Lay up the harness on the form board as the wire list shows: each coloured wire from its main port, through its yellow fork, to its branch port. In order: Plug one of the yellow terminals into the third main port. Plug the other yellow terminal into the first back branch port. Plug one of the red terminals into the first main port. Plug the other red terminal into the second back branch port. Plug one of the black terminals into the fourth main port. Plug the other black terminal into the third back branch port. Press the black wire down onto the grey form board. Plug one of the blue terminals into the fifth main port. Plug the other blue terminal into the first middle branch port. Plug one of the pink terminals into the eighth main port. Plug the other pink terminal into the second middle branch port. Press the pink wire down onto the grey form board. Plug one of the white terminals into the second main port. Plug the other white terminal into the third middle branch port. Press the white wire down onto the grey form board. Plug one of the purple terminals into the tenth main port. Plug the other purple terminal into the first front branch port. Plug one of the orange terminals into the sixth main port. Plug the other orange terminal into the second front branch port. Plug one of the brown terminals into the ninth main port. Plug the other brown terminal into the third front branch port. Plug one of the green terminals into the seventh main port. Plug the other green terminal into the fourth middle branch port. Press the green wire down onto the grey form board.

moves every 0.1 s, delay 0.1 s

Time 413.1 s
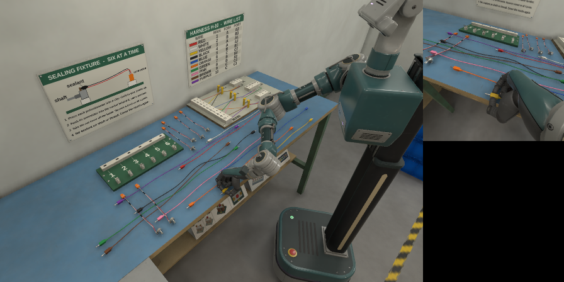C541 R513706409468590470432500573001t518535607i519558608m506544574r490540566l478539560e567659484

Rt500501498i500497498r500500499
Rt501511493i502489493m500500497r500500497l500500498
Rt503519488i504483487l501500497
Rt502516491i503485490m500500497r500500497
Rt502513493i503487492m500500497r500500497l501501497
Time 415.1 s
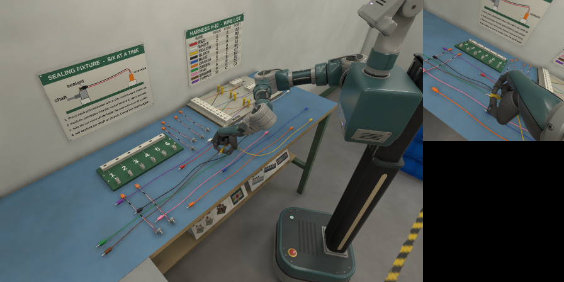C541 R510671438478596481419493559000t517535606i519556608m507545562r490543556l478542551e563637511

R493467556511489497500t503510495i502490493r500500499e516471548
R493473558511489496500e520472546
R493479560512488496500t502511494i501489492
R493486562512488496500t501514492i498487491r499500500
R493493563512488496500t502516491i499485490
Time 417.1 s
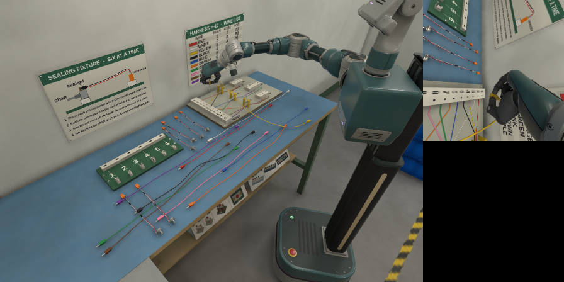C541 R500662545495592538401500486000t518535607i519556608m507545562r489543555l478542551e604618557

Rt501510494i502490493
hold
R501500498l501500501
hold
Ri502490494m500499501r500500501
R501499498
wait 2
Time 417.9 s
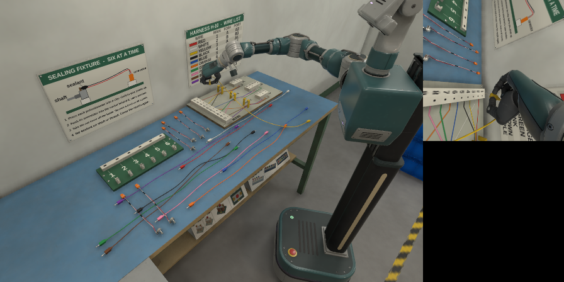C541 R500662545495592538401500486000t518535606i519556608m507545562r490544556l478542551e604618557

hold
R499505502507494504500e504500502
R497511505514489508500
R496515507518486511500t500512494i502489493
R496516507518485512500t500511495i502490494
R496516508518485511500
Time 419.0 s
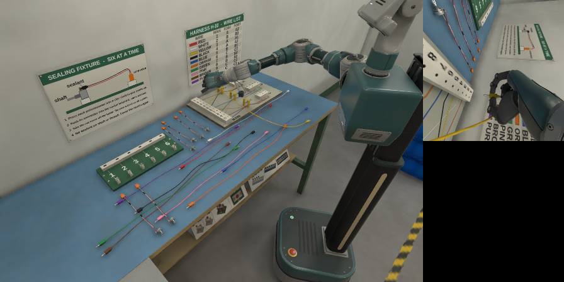C541 R495673553450557565417489445000t517535606i525554608m507545562r490544556l478542551e615628559

R498509504511491507500t502513493i496489493
R500503501t502512494i497489494
R501499499501499501500i500488493
hold
hold
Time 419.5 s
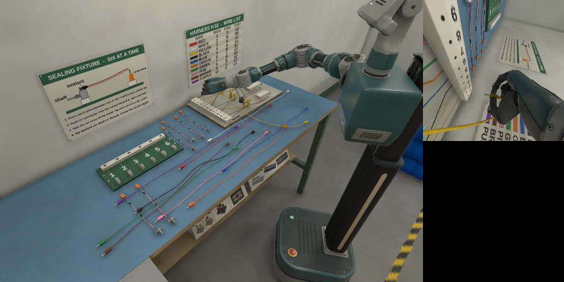C541 R493676555439545565424491435000t516536607i519556609m507545562r490544556l478542551e617632559

hold
R498509500499500501500
R497519501499500502500
R496526502498500503500t503514492i503486491
R497524503498501503500t503513493i503488492e498523492
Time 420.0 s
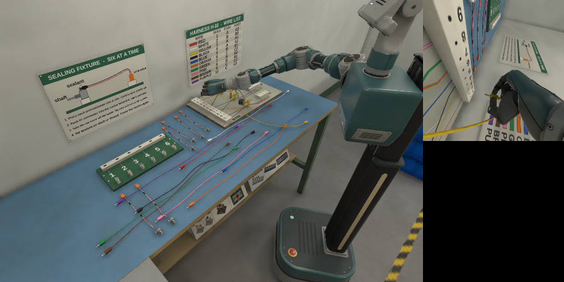C541 R492681556438544565425489435000t516535607i518556609m507545562r490544556l478542551e616638557

R498519501e498516494
R500512499e498509496
hold
hold
hold
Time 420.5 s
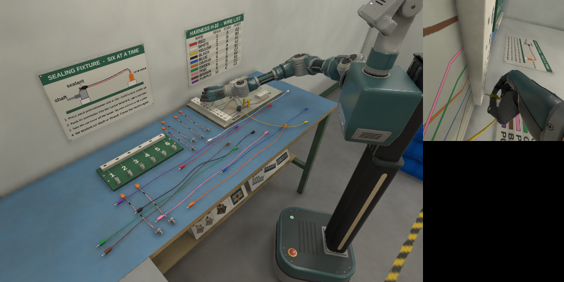C541 R491688556437544564424486436000t517535607i518556609m507545562r490544556l478542551e615642556

hold
R501500499
R501502499
R501505499
R501507499
R501507499
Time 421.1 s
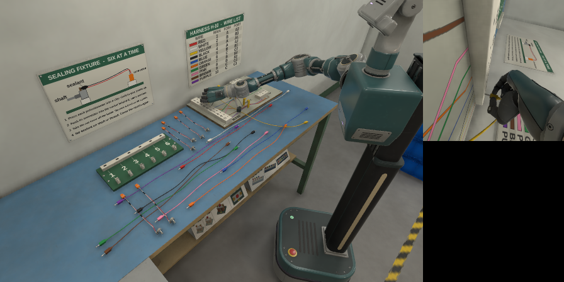C541 R491690557437544564424486436000t517535607i518556609m507545562r490544556l478542551e615643555

R501509499i503486491
R501510499t503516491i503484489
R501510499t504518490i504482488
Rt505520488i504480485
Rt506521486i504478483
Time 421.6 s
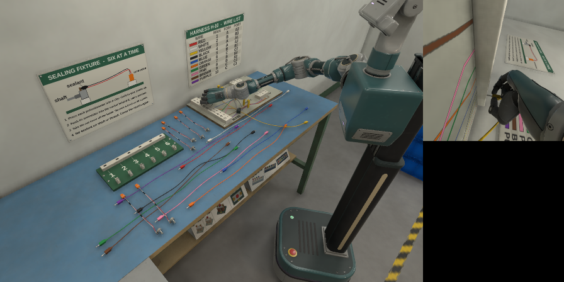C541 R491691556437544564425486436000t514536606i519556609m507545562r490544556l478542551e615645554

Rt507523485i505476481
hold
hold
R501502499
R499499498
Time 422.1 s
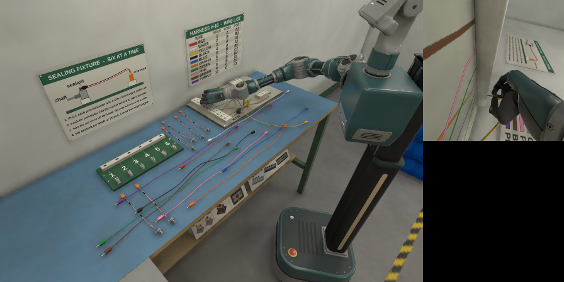C541 R491692556437544564425486436000t514537606i519556609m507545562r490544556l478542551e615645554

R499498498
hold
Rt507520488i504479484
Rt507516491i503483487m500501499r500500499l500500499
Rt506512494i502487491
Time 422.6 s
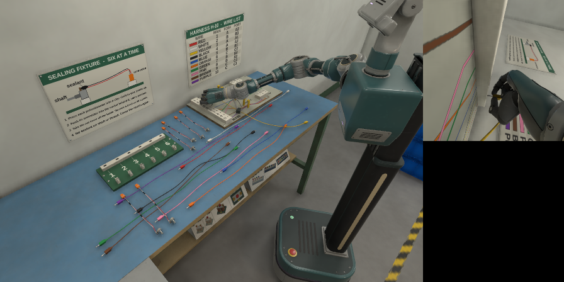C541 R491691556437544564424486436000t515536606i519555609m507545562r490544556l478542551e615644555

Rt506511495
Rt505513493i502486490
R501500500t506517490i503483487m500499501r500500501l501500501
R503500501t505520488i503481485
R504500502t506522487i505479484
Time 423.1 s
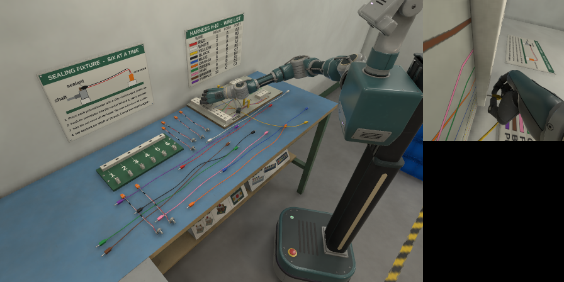C541 R491691556437544564424486436000t516536606i519555609m507545562r490543556l478542551e615644555

R503500501501500501500t506524485i506477482
hold
hold
hold
R500499499
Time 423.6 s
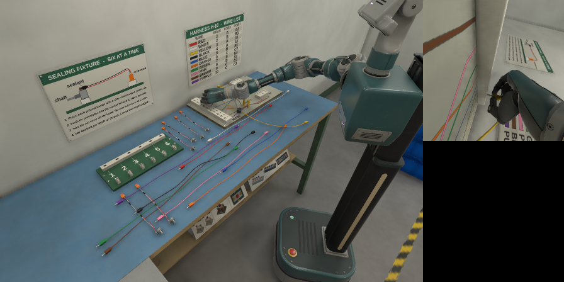C541 R491691557437543565425486436000t517537606i519555609m507545562r490543556l478542551e616645555

R500498499499500499500
R499498499
R497498499t505519488i505481485r500500499
Rt504515492i503484489m500501499l500500499
R499499498t504511495i503488492
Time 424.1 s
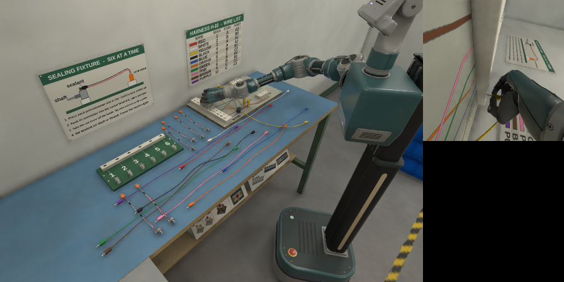C541 R490691557437544564424486436000t517536606i519555609m507545562r490543555l478542551e615644555

R501501498
R501502499
hold
hold
R501501499501499500500t502515492i503485490m500499501r500500501l501500501
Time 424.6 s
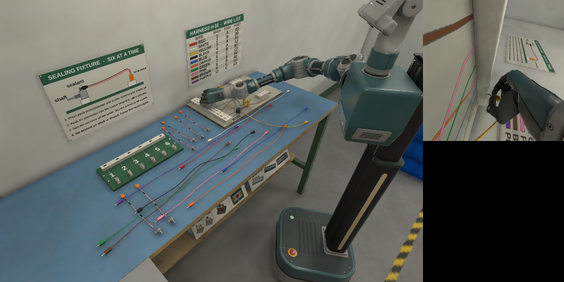C541 R491691557437544564425486436000t519536607i519555609m506546562r490543555l478542550e615645555

R501502499t502518490i504483488
Rt503520488i505481486
R501501499t503522486i505479484
R500500499t504524484i506478482
R499500498
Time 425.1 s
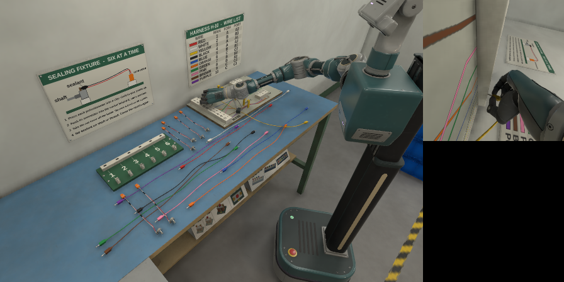C541 R490692557437544564425487435000t518536607i519555609m507545562r490543556l478542551e615645554

hold
R499500498
hold
hold
R502503499
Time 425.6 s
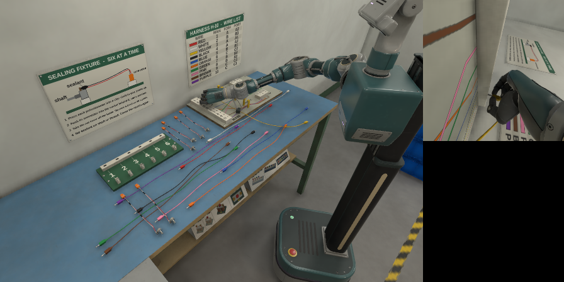C541 R490692557437544564425487435000t518536607i519555609m507545562r490543556l478542551e614645554

R503506500500501500500
R503508500
R503509499
R503509499500500500500
hold
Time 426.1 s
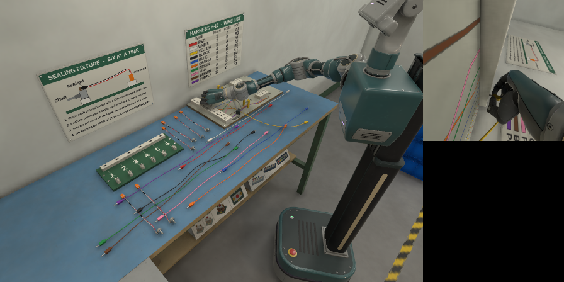C541 R490693556437543564425486436000t517536607i518556609m507545562r490543556l478542551e615647554

hold
hold
R501501499
R499498498
R499497498
hold
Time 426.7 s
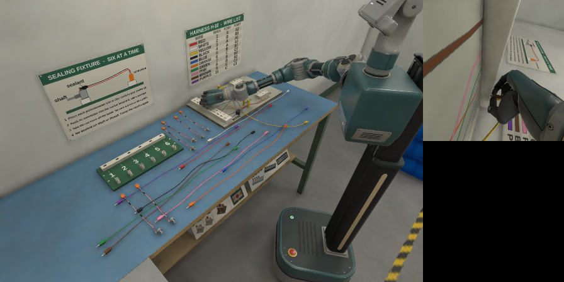C541 R490693556437544564424486436000t516536607i518556610m507545562r490543556l478542551e614646554

Rt504520488i505479484r500500499
Rt504515491i504483488m500501499r500501498l500500499
Rt504514492i504485489
Rt504516490i504483487r499500500
Rt504519489i505481486
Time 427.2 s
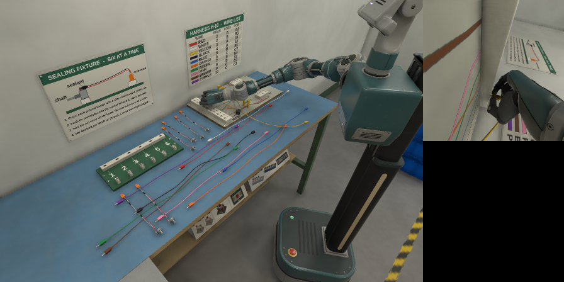C541 R490693556437544565424487436000t517536607i518556609m507546562r490544555l478542550e614646554

Rt504522486i505478483m500499501l500500501
R502499500t504524484i506477481
R503499501500500501500
R503499501i506477480
hold
hold
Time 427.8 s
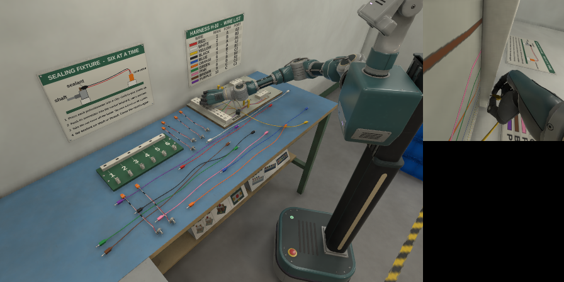C541 R490693556437543564425486436000t517536607i518556609m507545563r489543556l477542551e615647554

Rt502515491i503484489
R501499499t500503499i500497499
Rt500499500i500501500
R501497499500499500500t500498500i499502500
R502487499499499496500t501497500i500502499
R503479499497499492500t500497500i500502499
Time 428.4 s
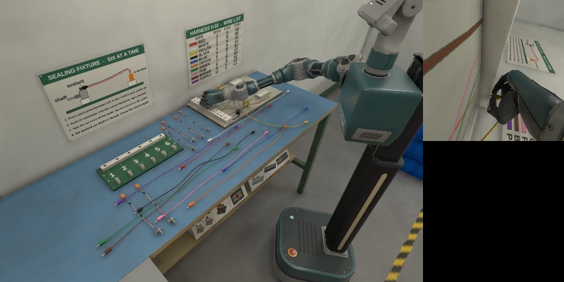C541 R490692556437543564425486435002t517535607i518558610m507545563r489543556l477542551e615644555

R503482500498499493500t500495501i500506499m500499503r500498502l500499501
R503493499t500498500i500505499m500499506r500499504l501497503
Ri499503499r501498507l502497505
Rt500501499i500500499m500500506r501500505l501499504
Ri500499499m500500506r500500502l501500503
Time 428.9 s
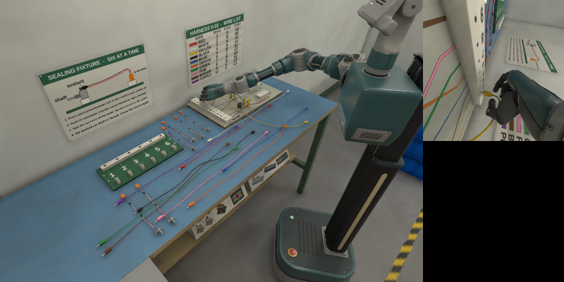C541 R491687557440550562425490435008t517531607i518564608m507544568r490541561l478539555e614636557

Rr500500502l500500502
Ri500499500
Rt500504500i500495500m500500501r500499504l500500503
R500499498500501499500r500499503
Rt500504500i501495500
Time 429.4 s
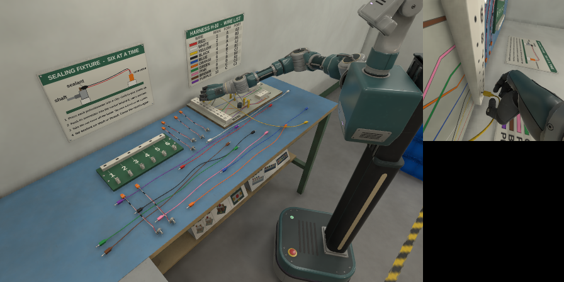C541 R491687556440550562425490435004t517533606i518561608m507543574r490541565l478539559e613636557

Ri501495500
Ri501495500
Rt500501500i500495500
Rt500502500i499500500
Rt500503500
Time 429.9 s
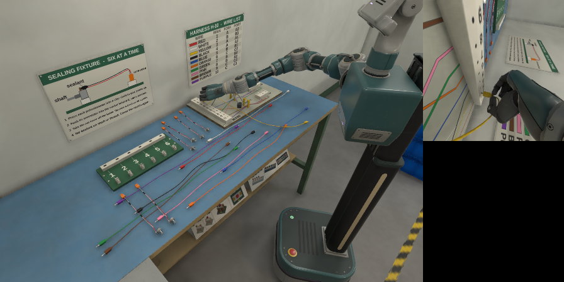C541 R491687556441550563424491436000t517537607i519555609m507543574r490540566l478539560e613635557

Rt500504500i500501499
Rt500504500
R501499499t501503498i501495498
Rt502512492i503487492m500500498r500500497l501500498
R501501499t503519485i504480486m500500497
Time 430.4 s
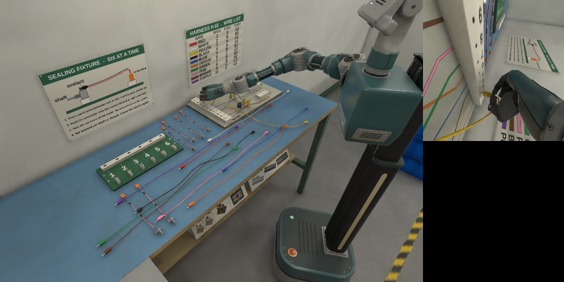C541 R491687556441550563424491436000t518540606i519555608m507544574r490540566l478539560e613635557

R501503499500499501500t503520485i504481486m500500497r500500497l501500497
R501504498m500500497r500500497l501500497
R501505499m500500497r500500497
R500505500t503520485i504481486m500500497r500500497l500500498
R500505500m500500497r500500497l500500498
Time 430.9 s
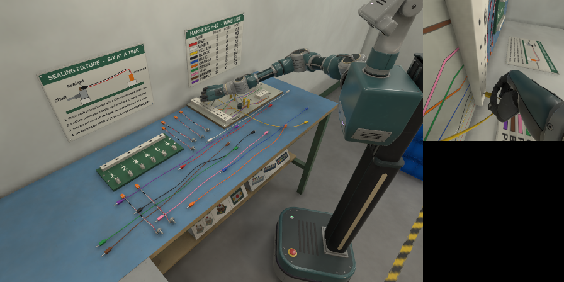C541 R492689556440550562425490435000t518542605i520552606m507544569r490540561l479540555e613637557

R500504500m500500497l500500498
Rt503521485m500500497r500501497l500501498
Rm500500497l500501498
Rm500501498
Rm500501498r500501499l500501499
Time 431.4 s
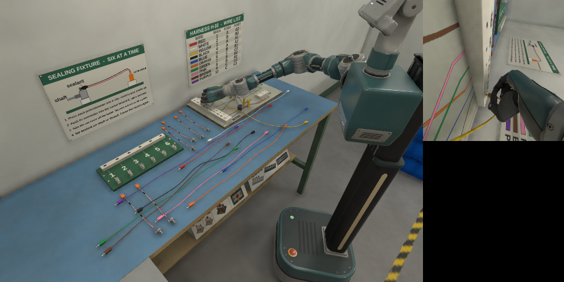C541 R492691556440550562425490435000t518542606i519552607m507544564r490541557l478541552e613638556

R500500501500501500500l500501499
R500502500r499501499
Rr499501499
hold
Rr500501499
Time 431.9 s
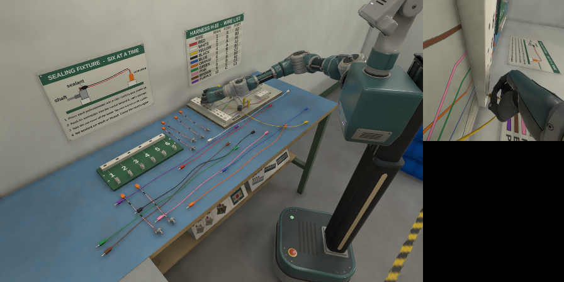C541 R492691556440550562424490435000t518542606i519552607m507545563r490542556l478542551e613639556

R501500501
hold
hold
R500500500
R500502500
hold
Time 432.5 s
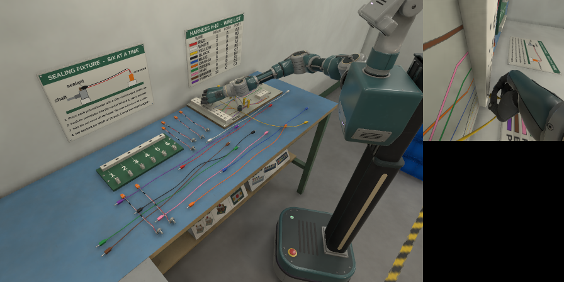C541 R492692556440550562424490435000t518542606i519552607m507545563r490543556l478542551e613639556

hold
hold
R500500501
R500502501501501500500
hold
hold
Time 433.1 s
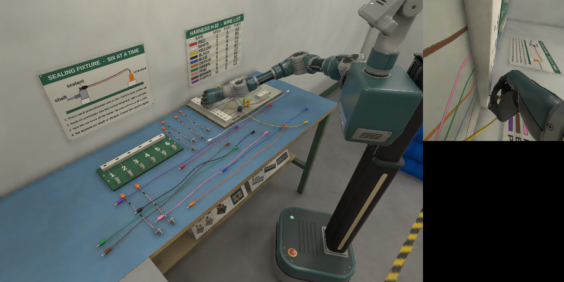C541 R492693555440550563424491436000t518542606i519552607m507545563r490543556l478542551e613640556

hold
R500499499
R501497498t502516489i503485490m500500503r500499502l500499501
R501496498t500501497i500499497m500499506r500498506l501498505
R501494499t500490502i499511501m499499510r500497507
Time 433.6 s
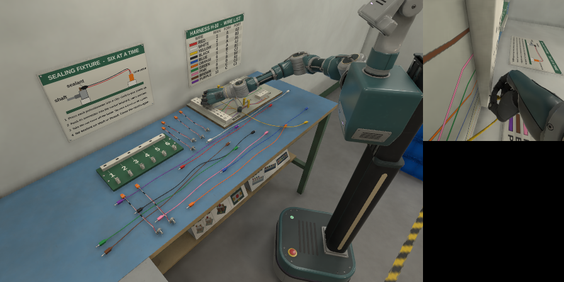C541 R492693555441550563424491436000t518542606i519552607m507544565r490541558l478540552e613640556

R499492499t499489501i498512501r500499507l501499507
R497489500
R495489502t500495500m500500502r500501503
R495491503r500500502
R497494502499499500500m500500501
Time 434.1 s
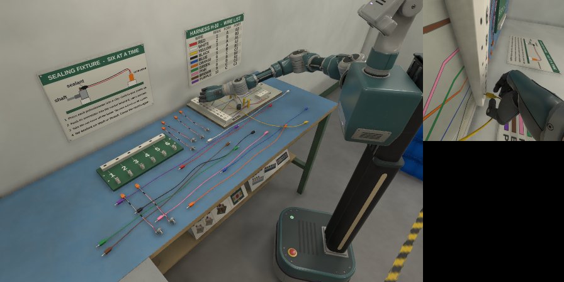C541 R490689556441550563424491436008t517531606i518563608m506543574r490540566l479539559e612637556

hold
R501499500500500500500
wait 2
R501500497t500503500i500497500
R501501497t500505500i501495500
hold
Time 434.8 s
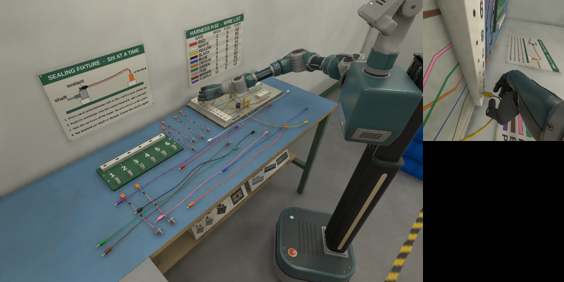C541 R490688556440550563424490436006t518532606i518562608m506543574r490540566l479539559e612637556

Ri501495500
R500499498t500501500i500495500
Rt500496500i500495500
Ri500495500
Rt501503498i501496498
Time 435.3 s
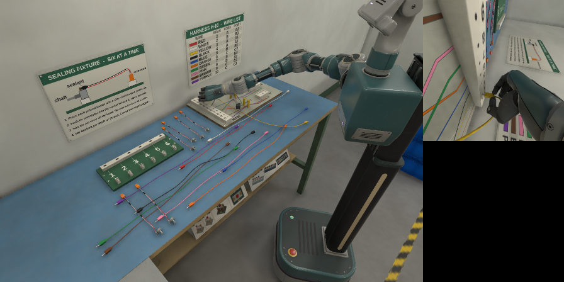C541 R490689556440550563424490436002t517533606i519555608m506543574r490540566l479539559e612637556

Rt501511495i502492494m500500497r500500497l500500498
Rt501513494i502491493
Ri502490494m500500497r500500497l501500497
R501500499t501511495m500500497r500500497
R501502499m500500497r500500497l501501498
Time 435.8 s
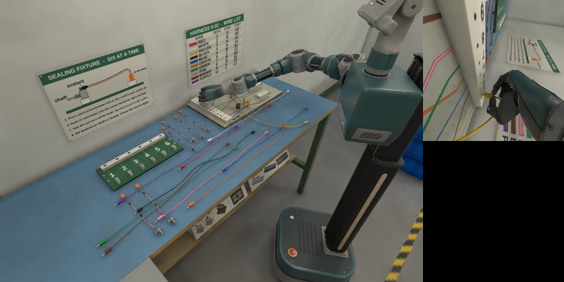C541 R490689556440550563424490436000t517535606i519555608m506543571r490540563l479539557e612637556

R501504499t501512494m500500497r500500497l500500498
R501506499t502513493i503488492m500500497r500500497l500500498
R501507499t502515492i503486491m500500497l500500498
R501509499t503517490i504484489m500500497r500501497l500501498
R501509499t503519488i504482487m500500497l500501498
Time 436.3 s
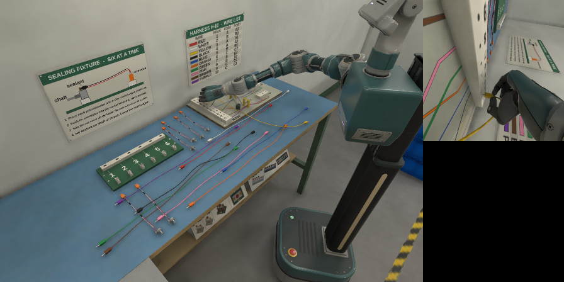C541 R490689556440550563424490436000t517535606i519555608m506544566r490540559l479540554e612638556

Rt504521487i505480485m500501498l500501498
Rt504523485i505478483r500501499
Rm500501499l500501499
Rr499501499
Rr499501499
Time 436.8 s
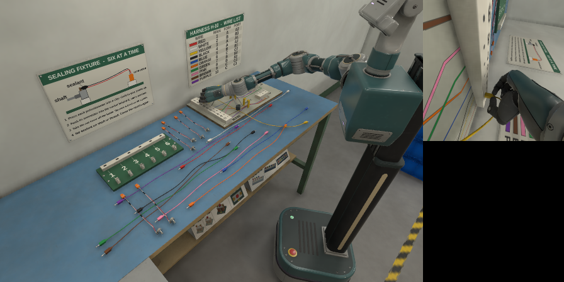C541 R490690556440550563424490436000t517535606i519555608m506545563r490541557l478542551e612639556

R500504499t504522485i505479484
R500502499t503514492i503488491m500499504r500499502l501499502
R500500498501500500500t501502499i500501497m500499509r500499506l501499503
Rt500496500i499508499m500499507r501497507l500499505
R502497496t501495501i499509500r500499507l500499504
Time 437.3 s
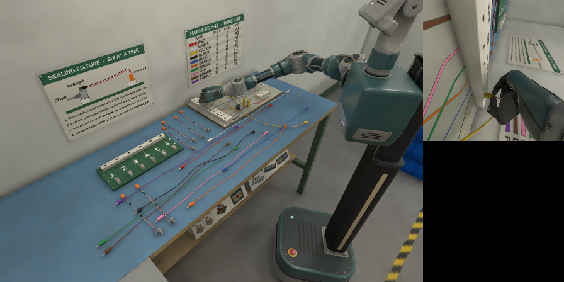C541 R490690556441550563424491436000t517536606i519556607m506543569r490541560l479541553e612639556

R506491492t501494501i499508501m500500502
R510484490i500502501m500500502r500500502l500500502
R512482488t500499500i500499500m500500502r500501501l500500502
R510485490t500501500m500500503e505488505
R506491494
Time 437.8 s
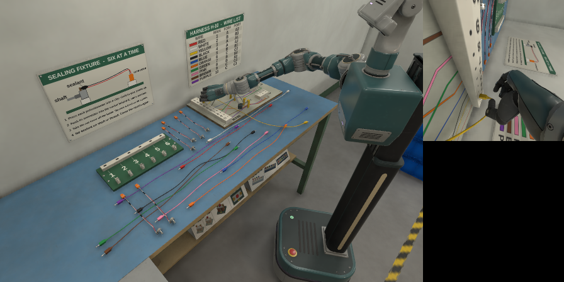C541 R493685552440550563424491436009t518530607i518563608m506543572r490540566l478540558e615635558

Rl500499501
hold
hold
R501485497l501500501
R504469495499501500500t500499500i500501500
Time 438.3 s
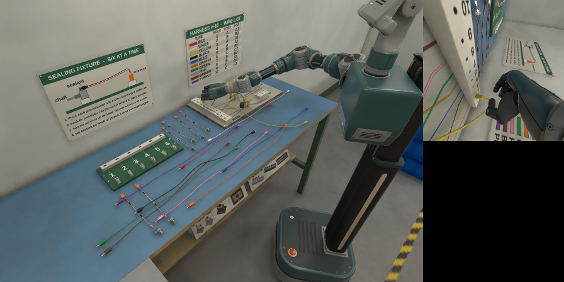C541 R494683551440550563424491436007t518531606i518563608m506543574r490540566l478539559e615633559

R510454492497506500500
R518454488494511498500
R525467485490517497500
R529485485487522496500
R530497486486524496500
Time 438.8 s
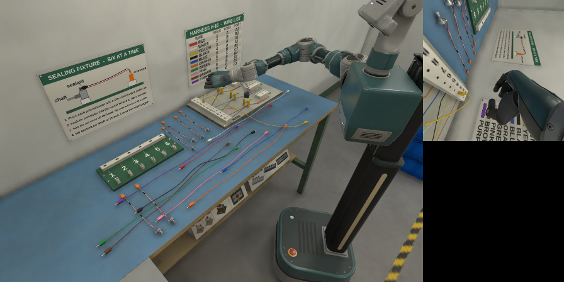C541 R504666546456560567412486455009t518530606i518564608m506543574r490541566l479539560e618625561

R530501486486525495500
R530502485486525495500e490500497
R530502485486525495500e489499497
R530501485486525496500
R530501486486525496500
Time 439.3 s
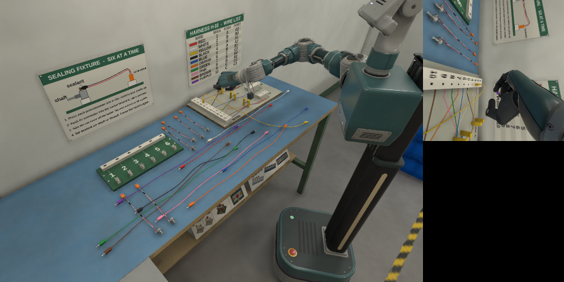C541 R520667539489578562401487499009t518530606i518564608m506543574r490541566l479539560e614625560

R530502486486525496500
R530502486486525495500
R530502485486525495500
R528501486487523496500
R518501490491515497500
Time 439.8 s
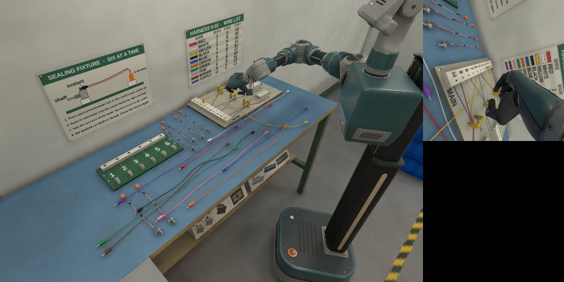C541 R536668531516590540409498541009t518530606i518564608m506543574r490541566l479539560e610627558

R508501496496507498500
hold
R500500499
hold
hold
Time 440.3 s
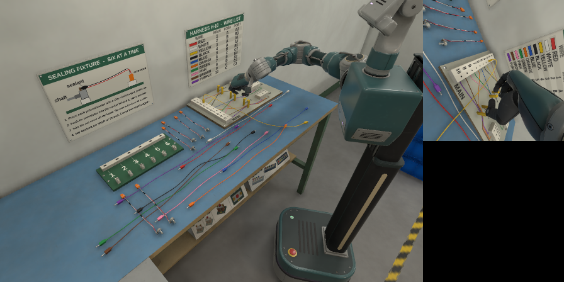C541 R538669530520591536412501547009t518530606i518564608m506543574r490541566l479539560e610627558

B500500499
B497503493
B492509481
B485517466
B479525453
B474531441
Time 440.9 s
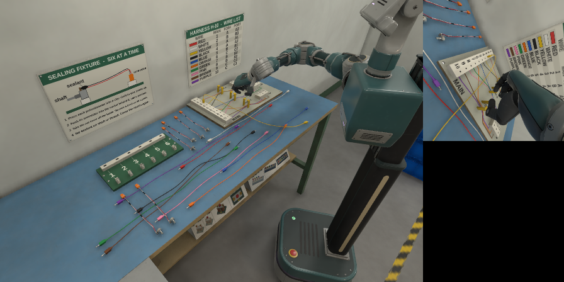C541 R547669532523591535415501552009t518530606i518564608m506543574r490541566l479539560e623627554

B471535432
B468539425
B467541421
B466542419
B467541420
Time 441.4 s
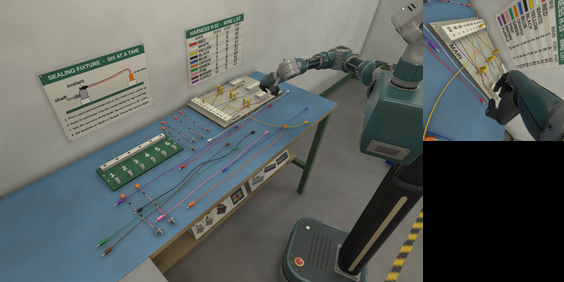C541 R584668530530591528431501572009t518530606i518564608m506543574r490541566l479539560e664627532

B469539424
B472536431
B475531440
B479525451
B484518464
